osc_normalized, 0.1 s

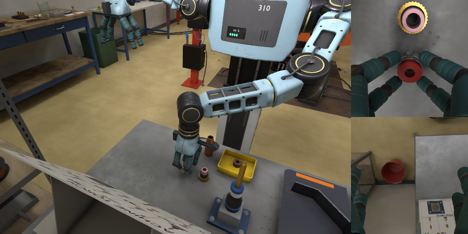R 365 -372 347, 0 0 -100, 0 100 0, 112, tips 19 -66 131, 19 66 131, -19 66 131, -19 -66 131. L 500 -46 33, 0 0 -100, 100 1 0, 20, tips 18 19 130, 19 -18 130, -19 -17 130, -19 17 130. Base. Camera 914 136 554, -71 -39 -59, -48 88 0

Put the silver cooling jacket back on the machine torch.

[0.000, 0.000, 0.000, 0.000, 0.000, 0.000, -1.00, 0.000, 0.000, 0.000, 0.000, 0.000, 0.000, 0.000, 0.000, 0.000, 0.000, 0.000, 0.000, 0.005, -0.002, -0.002, 0.000, 0.000, 0.000, 0.68, 0.000, 0.051, 0.022, 0.000, -0.066, 0.027, 0.000, -0.074, 0.027, 0.000, 0.072, 0.027, 0.000, 0.000, 0.000]
